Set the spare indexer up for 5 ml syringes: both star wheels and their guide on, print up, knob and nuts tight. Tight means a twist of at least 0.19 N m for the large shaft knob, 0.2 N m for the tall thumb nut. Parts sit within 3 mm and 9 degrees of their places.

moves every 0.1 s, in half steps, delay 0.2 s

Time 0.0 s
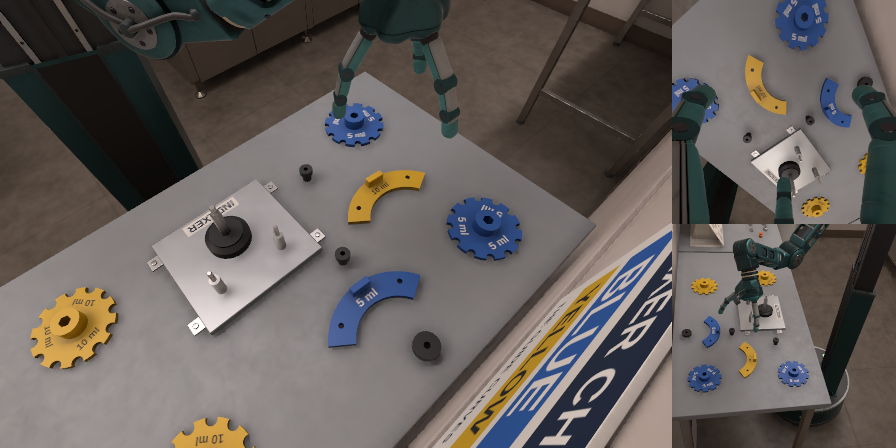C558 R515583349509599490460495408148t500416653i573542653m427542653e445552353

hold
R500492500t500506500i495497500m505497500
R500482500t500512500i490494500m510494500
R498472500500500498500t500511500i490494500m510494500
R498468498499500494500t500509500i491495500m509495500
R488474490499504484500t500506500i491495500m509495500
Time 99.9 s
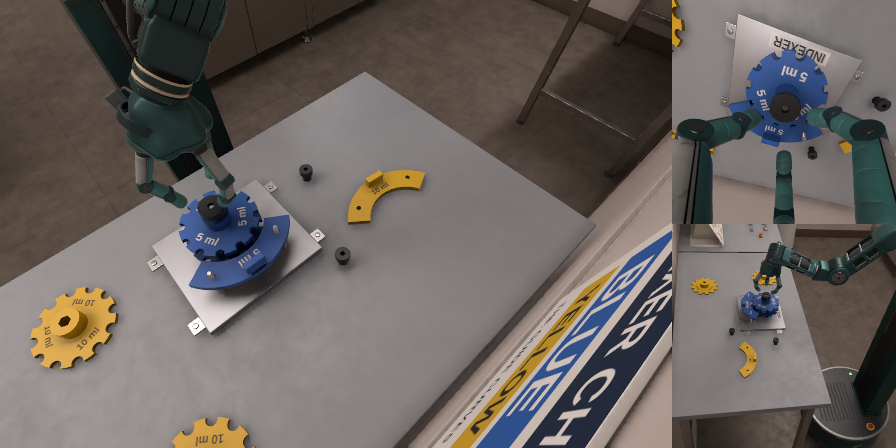C558 R446604330506599487584502554055t500465652i531518653m469518652e423563398

R580544536461428499500
R590556536484424513500
R589560532505426526500
R578558524523432534500
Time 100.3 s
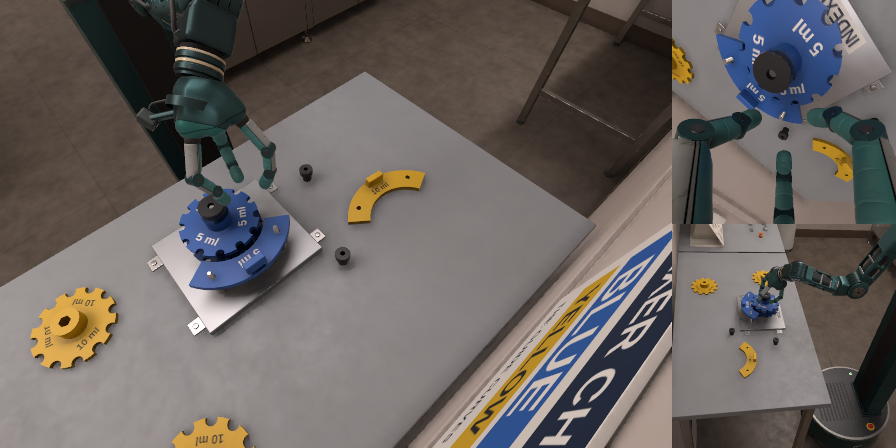C558 R457609335520592465555519581055t500465652i531518653m469518652e414576418

R562554517534440539500
R541538511534454532500
R521522506529472523500
R507510503517488513500
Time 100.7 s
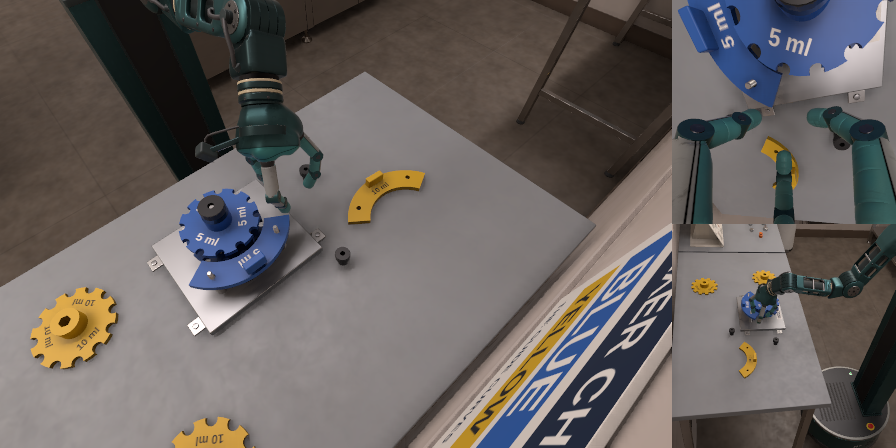C558 R473622342508599489502511599055t500465652i531518653m469518652e421572414

R502502502507496505500
hold
hold
hold
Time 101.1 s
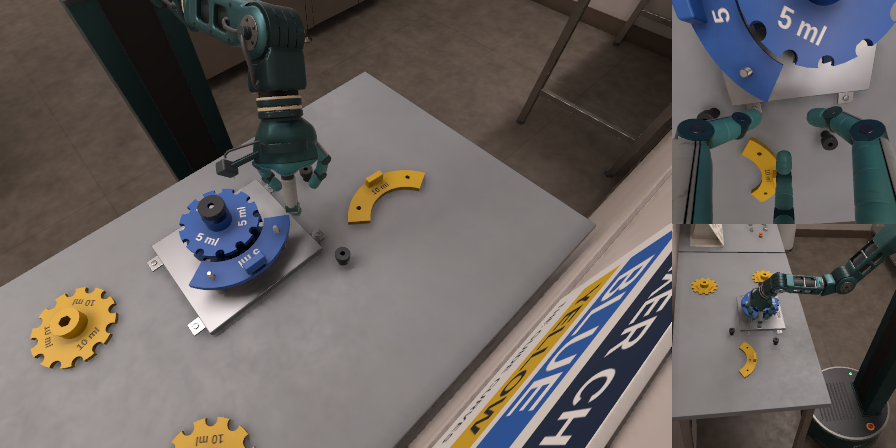C558 R475624342500600500492500600055t500465652i531518653m469518652e428566407

B508500500
B523500500
B539500500
B549500500
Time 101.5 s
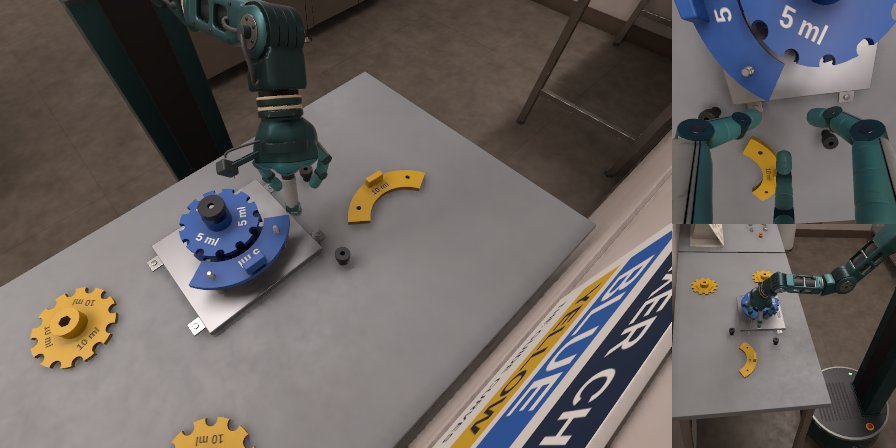C558 R475624342500600500492500600055t500465652i531518653m469518652e428566407

B553500501
B550500501
B539500500
B522500500
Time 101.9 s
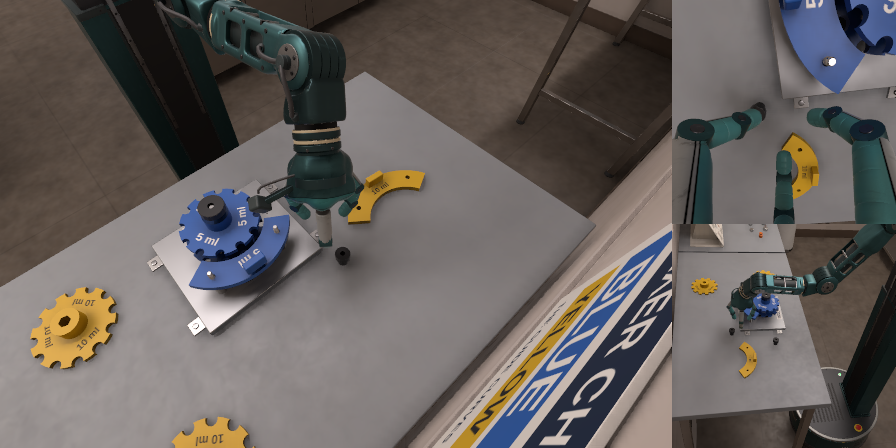C558 R488624328500600500492500600055t500465652i531518653m469518652e440566393

hold
hold
hold
hold
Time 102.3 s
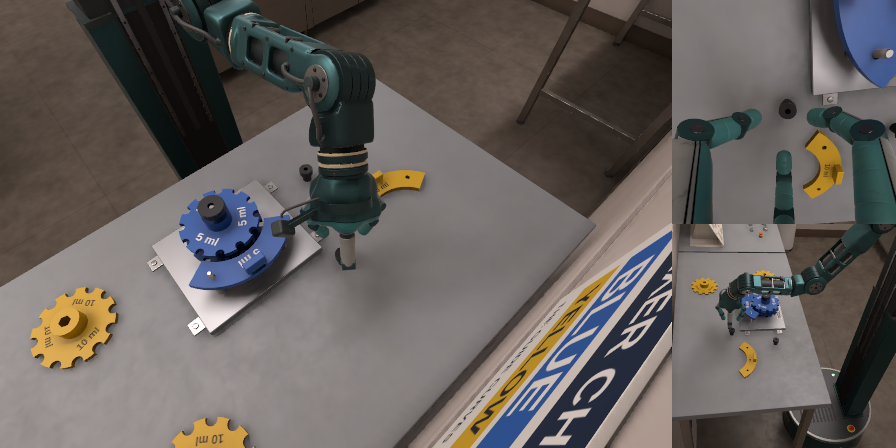C558 R495624320500600501492499600055t500465652i531518653m469518652e448566385

hold
hold
hold
hold
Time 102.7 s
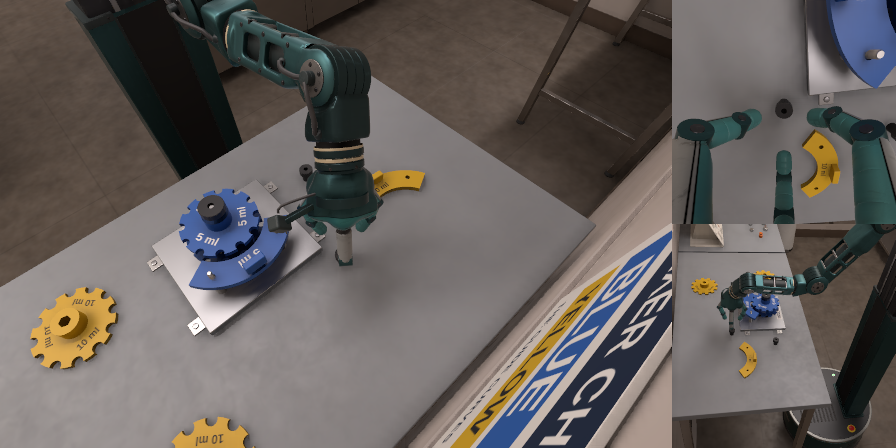C558 R495624320500600500492500600055t500465652i531518653m469518652e447566385

hold
hold
R500510498t500502500i497498500m502499500
R498520498t500504500i495497500m504498500
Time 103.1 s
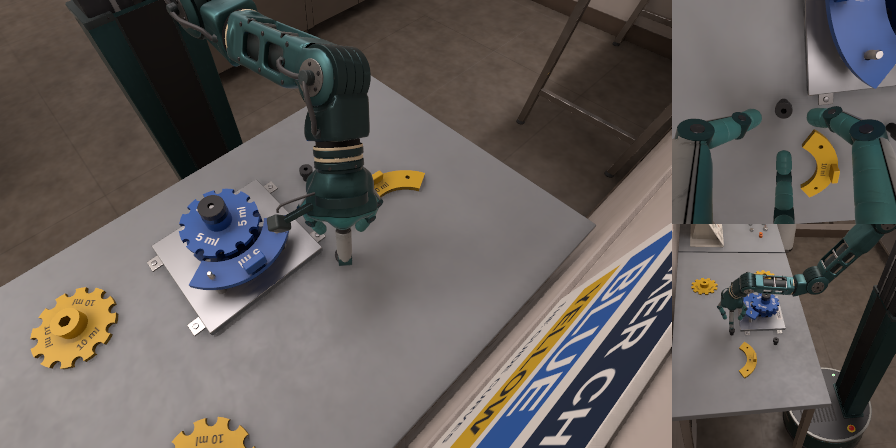C558 R495624320500600500492500600055t500465652i531518653m469518652e447566385

R496524501
R498522500t500504501i495497500m504498501
R498514500t500504501m504498500
Rt500502500i496498499m504498499
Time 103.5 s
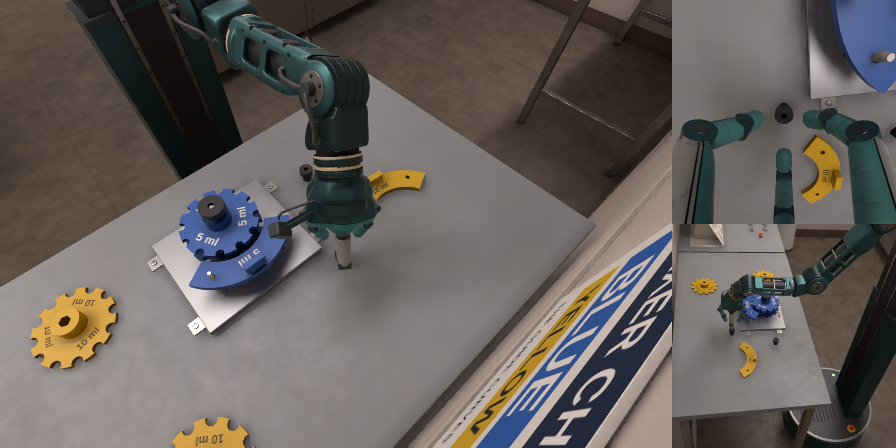C558 R494627320500600500492500600047t500468652i527516653m472516652e447567385

R500500500t500511496i486492494m514492494
Rt500501500i500500501m501500500
Ri504502502
R500506502
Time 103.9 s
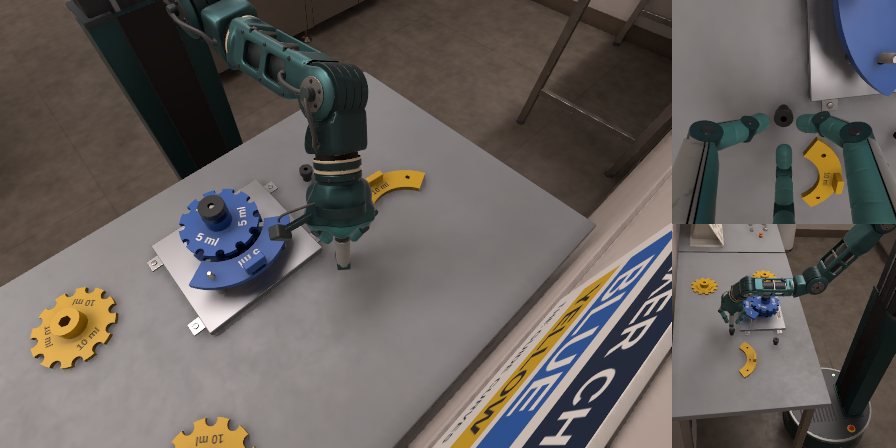C558 R494629320500600500492500600027t500476651i518510650m482511650e447567385

R502514502500498500500m497502501
R504522501
R504528499500498500500
R502538500
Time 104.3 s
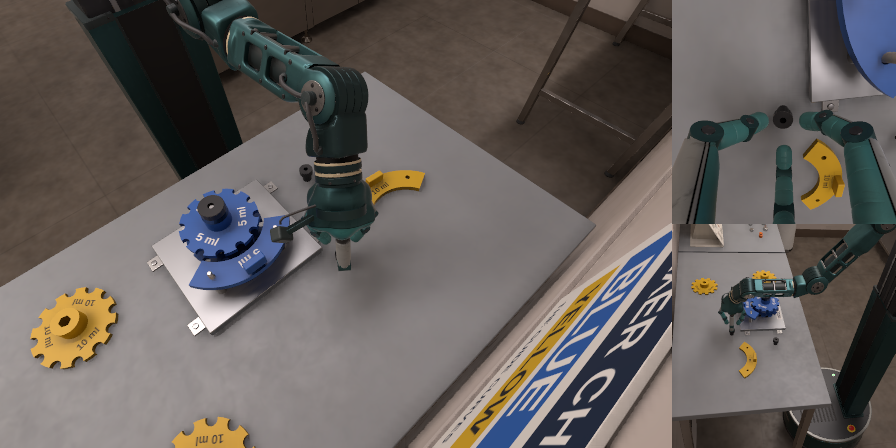C558 R495631320500600500492500600038t500472653i524514653m476514652e447566385

R500540500
R500528500
hold
hold
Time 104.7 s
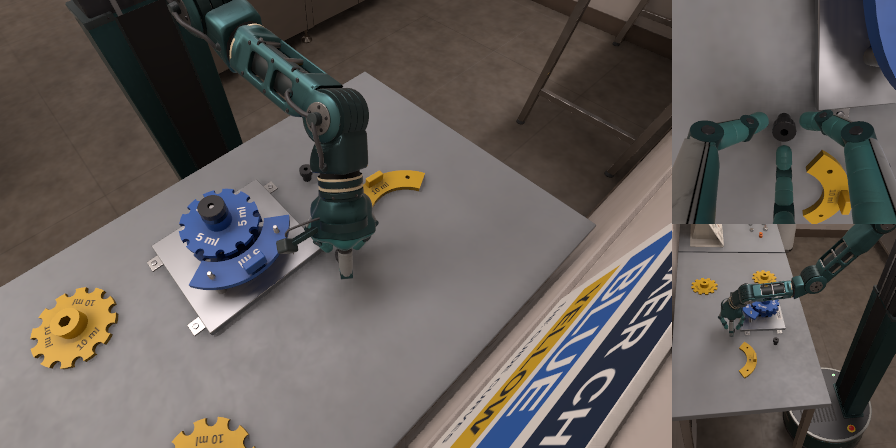C558 R495638320500600501491499600039t500472653i524514653m476514652e448565384

Rt500503500i497498500m502499500
Rt500509500i492495500m507496500
Rt500512500i490494500m510494500
Rt500504499i494497498m505497499
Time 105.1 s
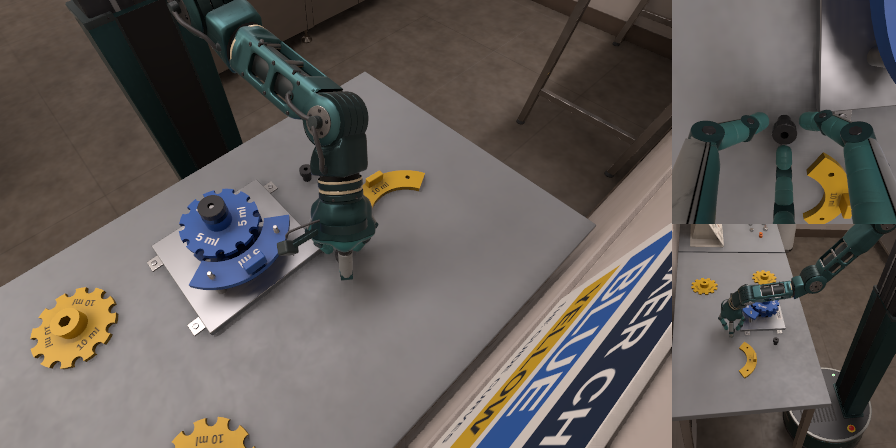C558 R495639320500600500491500600036t500474653i523513653m477513652e449565384

Rt500514493i481489489m518490490
Rt500524486i470482478m530483479
R500498500t500529482i465480472m535480472
R500490500t500528482i465480471m536479471
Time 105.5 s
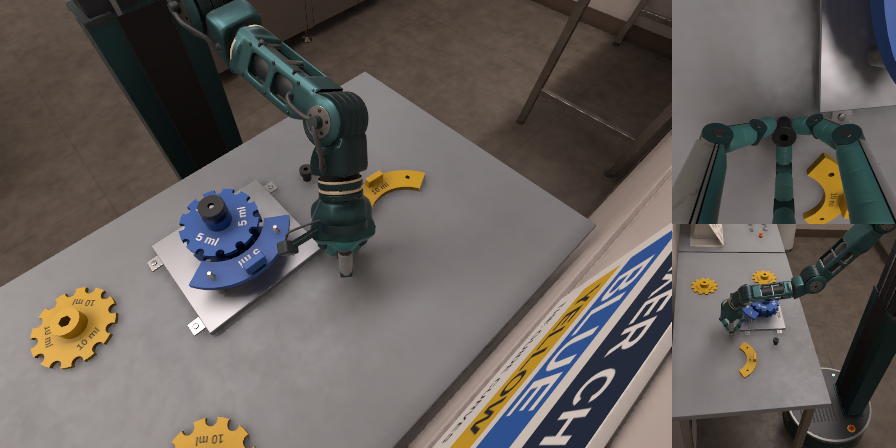C558 R495639320500600500491500600019t500483651i515509651m484509651e449565384

R498476500t500528482m536479470
R489450498
R477426494500498500500
R455416488
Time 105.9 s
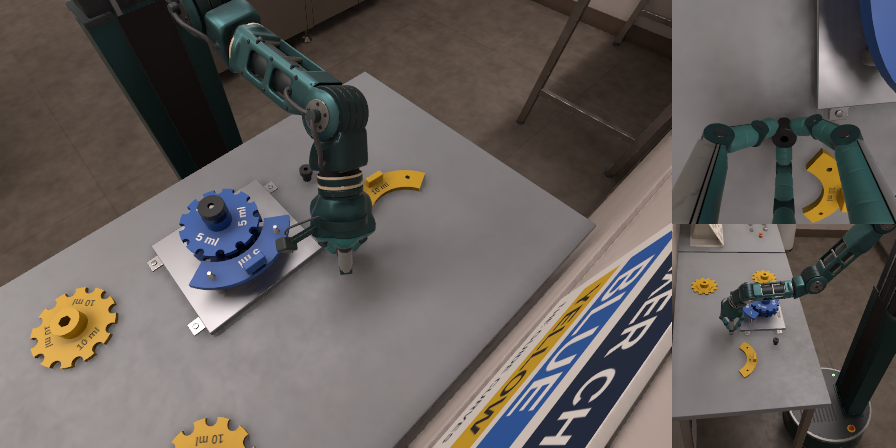C558 R495635320500600500491500600017t500484651i514508651m484509651e448566384

R436420483500498500500
R423426480
R416432477
R408450474502498502500
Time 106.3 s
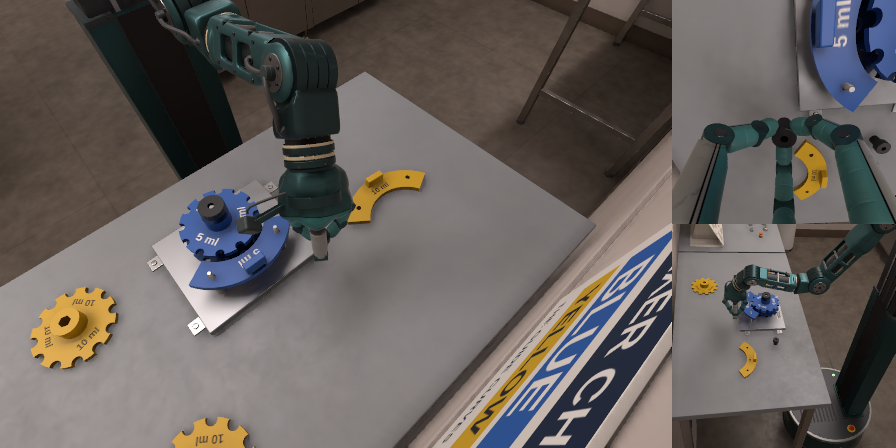C558 R485619317500600499490501599017t500484651i514508651m484509651e442569386

R403468473
R399488472
R399502472
R404524475
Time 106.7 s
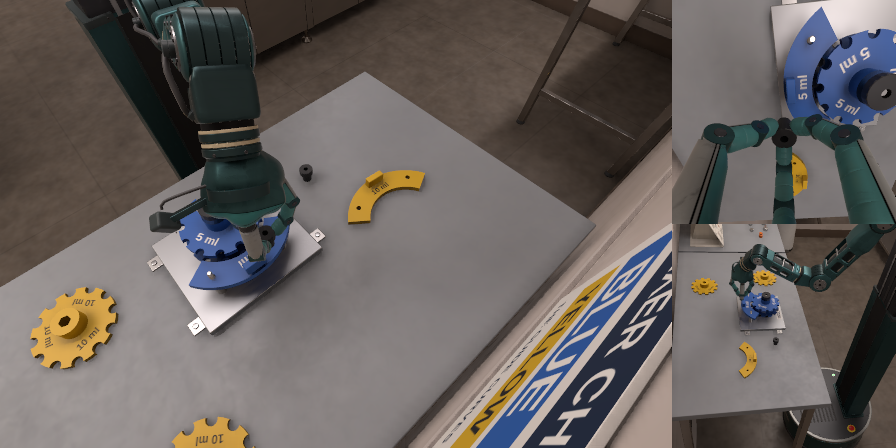C558 R468609313500600500489500599017t500484651i514508651m484509651e434571385

R417538479
R443538486
R470526491
Ri465481472m537478469
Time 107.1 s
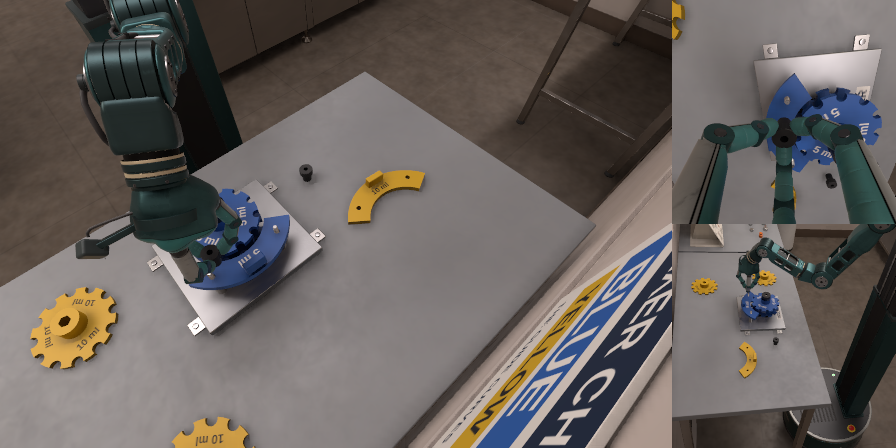C558 R448613307500600501489499599017t500484651i514508651m484509651e425573385

R498504500498500500500
Ri465481472m537478469
Ri465482472m537478469
Ri465482472m537478469
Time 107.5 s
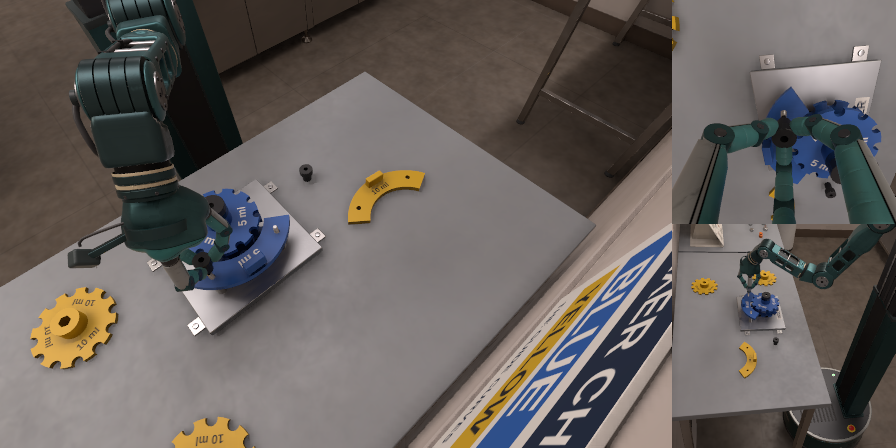C558 R444617306500600500489500599017t500484651i514508651m484509651e423574385

R500502498i465482472m537478469
R500506498i465482472m537478469
R500510498i465482472m537478469
R500512498i465482472m537478469
R500514498t499527483i465482472m537478469
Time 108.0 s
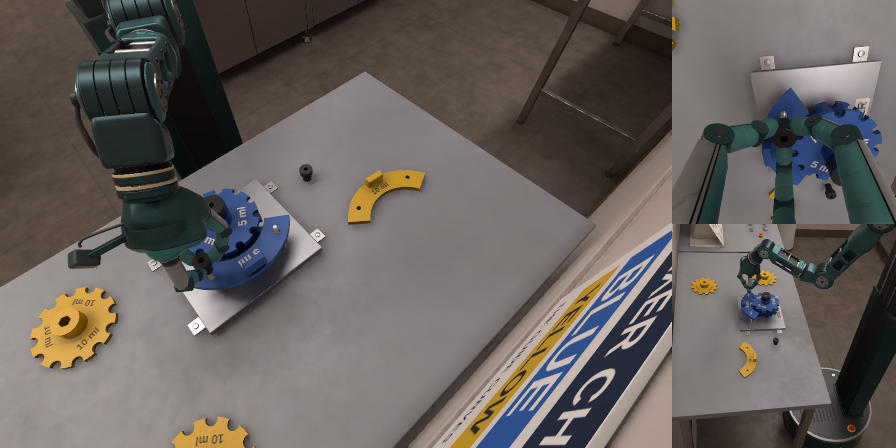C558 R444617306500600500489500599017t500484651i514508651m484509651e423574385

R500514500t499527483i465482472
R500518500t499527483i465482472
R500516500500504500500t499527483i465482472
R500512500500528500500t499527483i465482472m537478468
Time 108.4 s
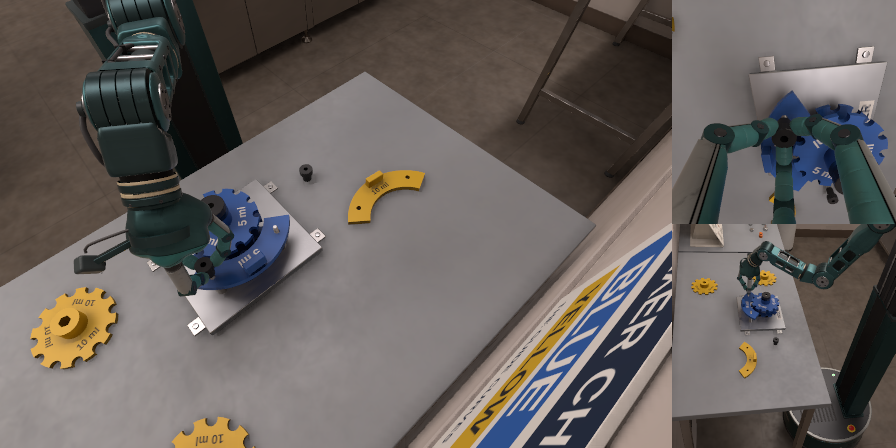C558 R444620306500600500489500599017t500484651i514508651m484509651e423574386

R500504502500558498500t499527483i465482472m536478469
R500504502500586500500t499527483i465482472m536478469
R500504502502606502500t499527483i465482473m536478469
R503504504502616502500t499527483i465482472m536478469
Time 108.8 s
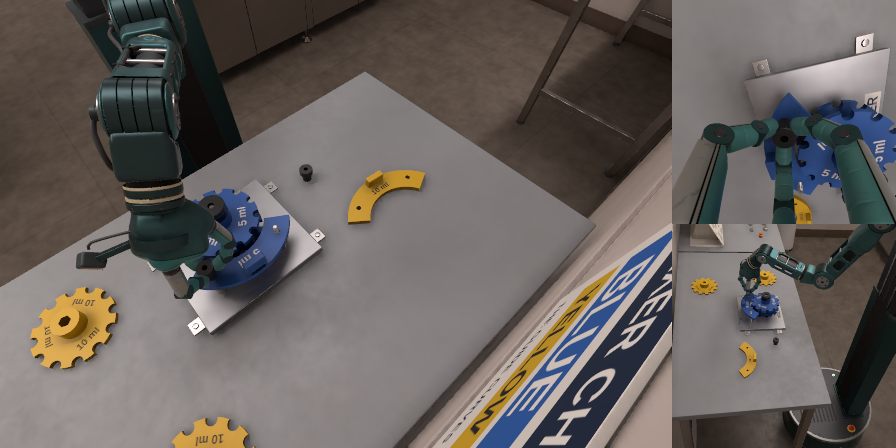C558 R444622306501600500509500600017t500484651i514508651m484509651e424574385

R503504504500618502500t499527483i465482473m536478469
R503502504500618502500t499527483i465483473m536478469
R502502502500614502500t499527483i465483473m536478469
R502502502500600502500t499527483i465483473m536478469
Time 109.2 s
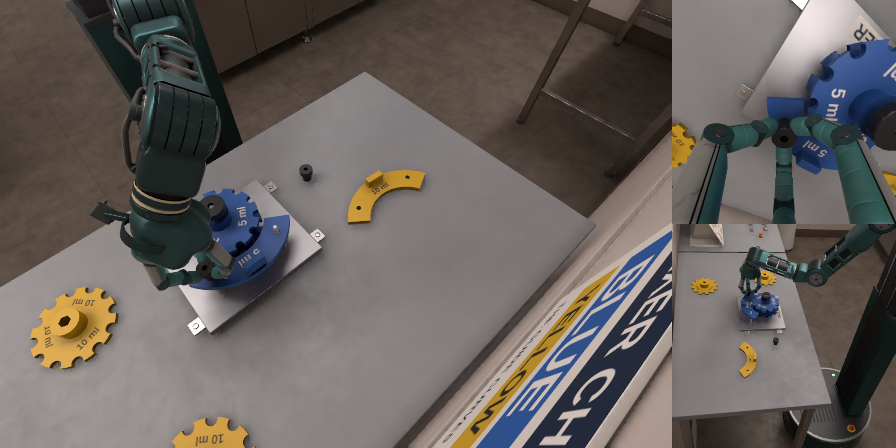C558 R444622306501600500576499565017t500484651i514508651m484509651e431569378

R502502502502578502500t499527483i465483473m536478469
R502502502502546502500t499527483i465483473m536478469
Rt499527483i465483473m536478469
Rt499527483i465483473m536478469
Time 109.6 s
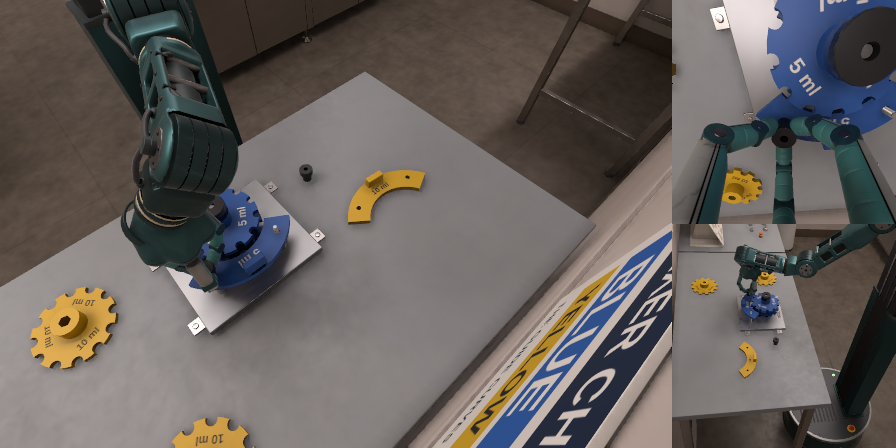C558 R444622306500600499600500506017t500484651i514508651m484509651e436560367

Rt499527483i465483473m536478469
Rt499521488i472486481m529482479
R502500498t500507497i490495495m511493495
R501496496500496500500t500499500i500500501m500500501
R499498496500472500500t500499500i501500500m499500500
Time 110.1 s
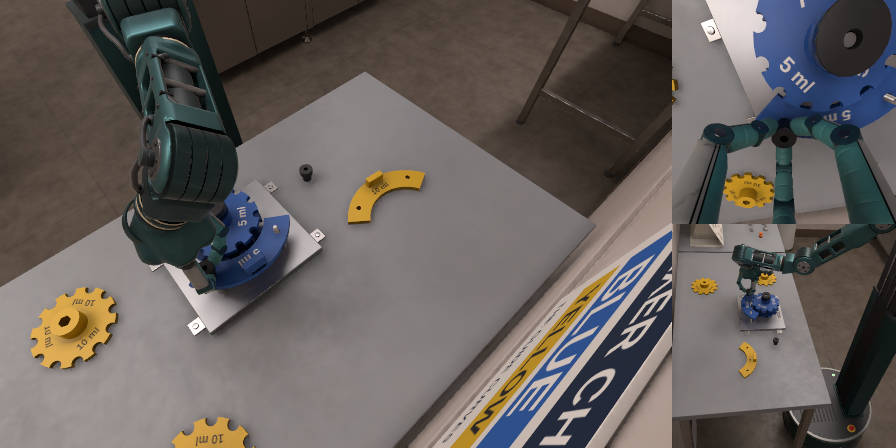C558 R444622306500600500600500492017t500484651i514508651m484509651e436558366

R502498498500440498500t500499499i501500499m499501499
R502500498500412498500t500499499i501500499m498501499
R500500500500394500500t500495500i505503500m495503500
R498500500500386500500t500493501i507504500m494503501
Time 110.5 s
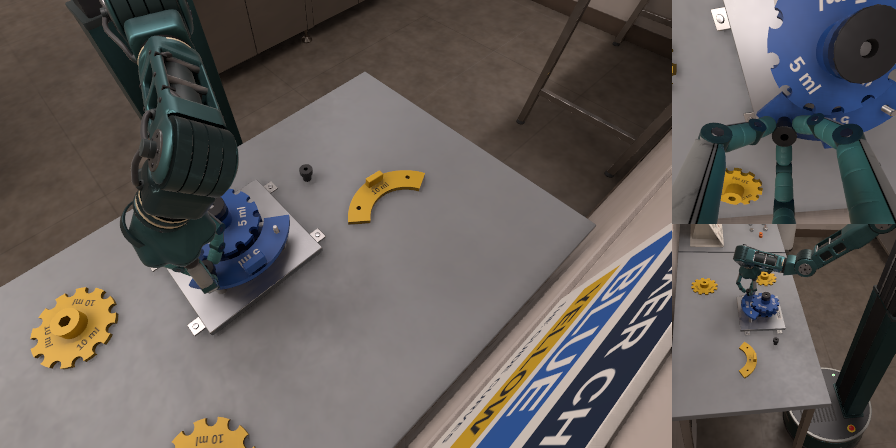C558 R444622306500600500599500513023t500481652i517510652m482510652e435561369

R498500502500384500500t500500501i499500500m501500501
R498500502498384500500t500503501
R498500500498388500500i497498500
R498500498498402498500t500505500i497498500m504498500
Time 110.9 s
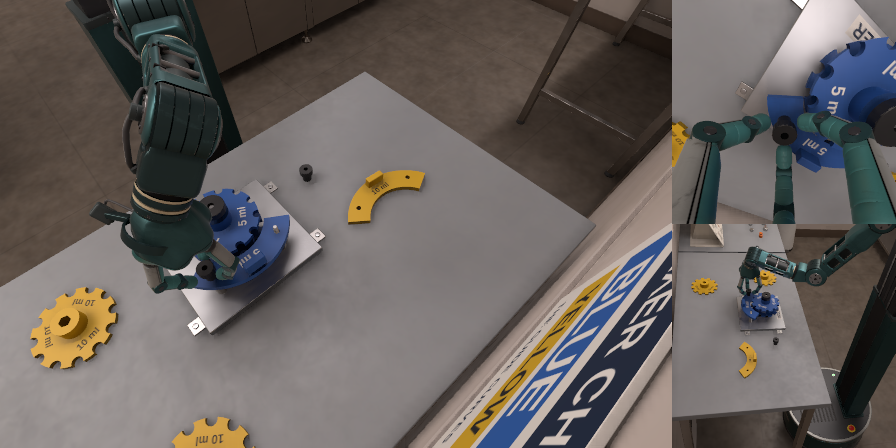C558 R444622306500600501561499579033t500475652i522512652m478513652e429570380

R500500498500426498500i497498500m504498500
R500502500500484500500i497498500m504498500
R500502502500542500500t500510495i487493493m513492493
R500502502500584500500t500519489i477486484m525486483
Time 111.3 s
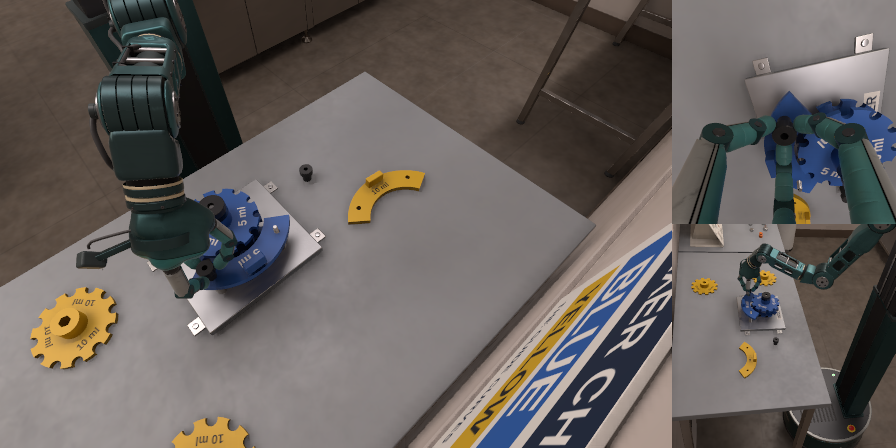C558 R444622306500600500496500600023t500481653i518510652m482510653e424574386

R500502502500606500500t500519489i477487484
R500500502500616500500m524486483
R502498500500618500500t500519490i477487485
R502498500500618502500t500519489m526485482
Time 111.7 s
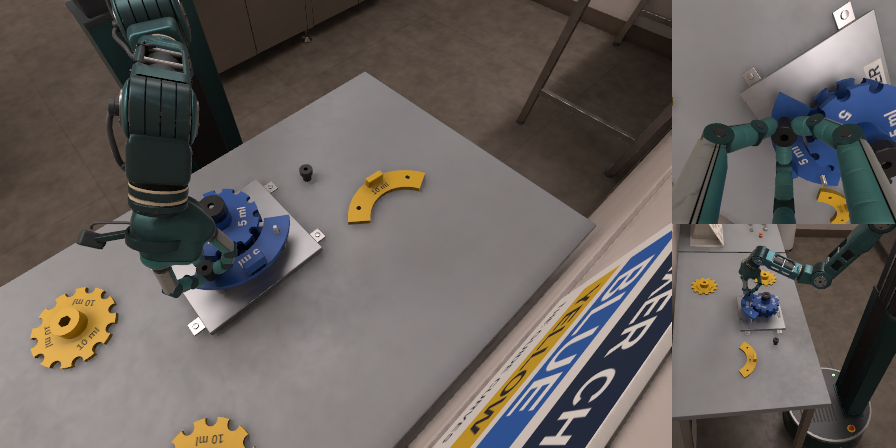C558 R444622306500600500533500594018t500483651i515509651m484509652e427572383

R502498500500614502500t500515492i481489489m520488487
R502498500502600502500t500505498i493496497m507496497
R502498498502576502500t500499500i501500500m499500500
R502498498502518502500t500499500
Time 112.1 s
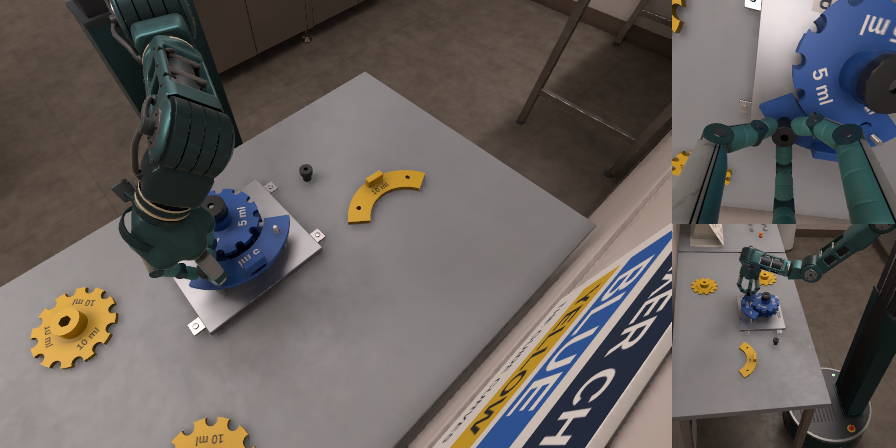C558 R444622306501600499592500539018t500484651i515509651m484509651e434564372

R502498498500460500500t500499500i501501500m499501500
R502500500500416500500t500498500m498501500
R500500500500394500500t500494500i504503500m495503500
R498500502500386500500t500492500i507504500m495503500
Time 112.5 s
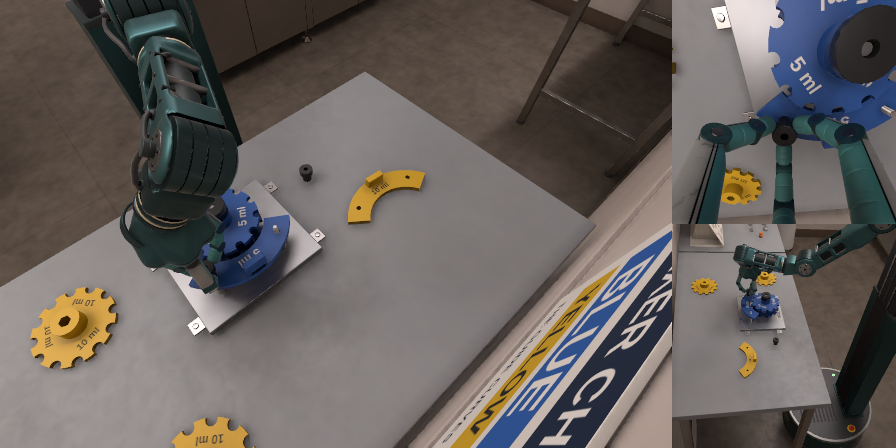C558 R444622306500600500600500507022t500481652i517510651m483510652e435561369

R498500502500386500500t500502501i499500501m502499501
R498500500500386500500t500504501i498499501m503498501
R498500500498388498500t500505500
R498500500498400498500t500505500i496498500m505497500
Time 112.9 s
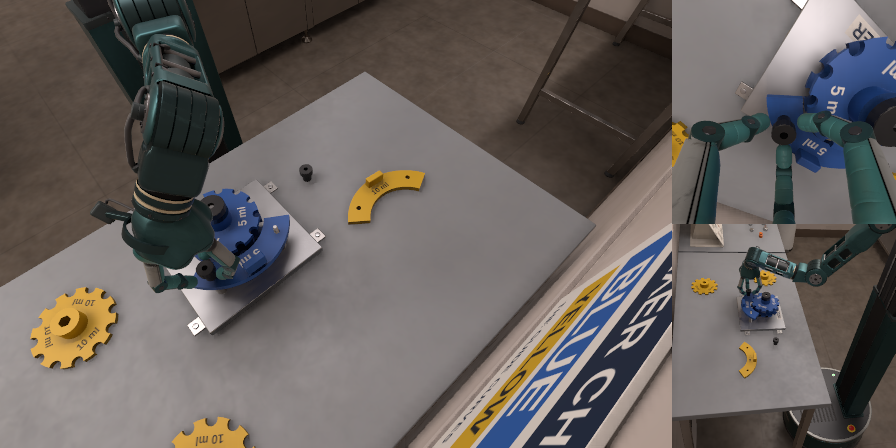C558 R444622306500600501561499579033t500475652i522513652m479512652e430570380

R498500500498426498500i496498500
R498500500500484500500t500507497i492495496m508495496
R500502502502542500500t500516491i480488488m521488487
R500502502502584500500t500520488i476486484m527485481
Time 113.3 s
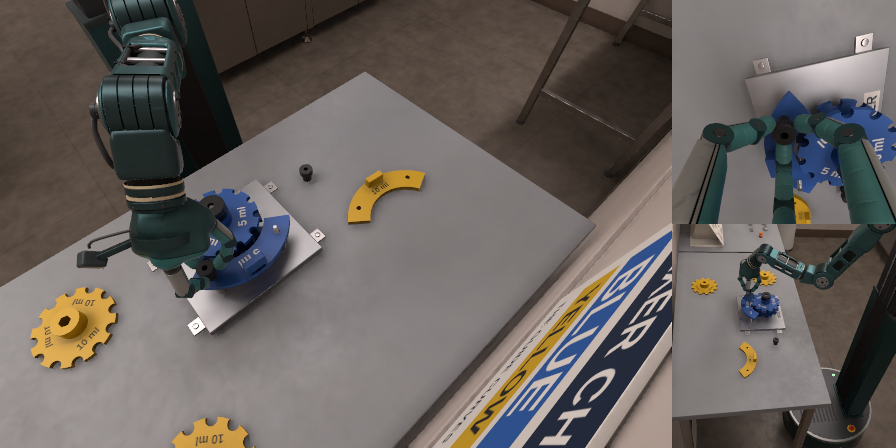C558 R444622306500600500496500600022t500481653i518510653m483510653e424574386

R500500502500606500500t500517491i480489488m522487485
R500500502500616502500t500515492i482490489m521488487
R502500500500618502500
R502498500500618502500m522487486
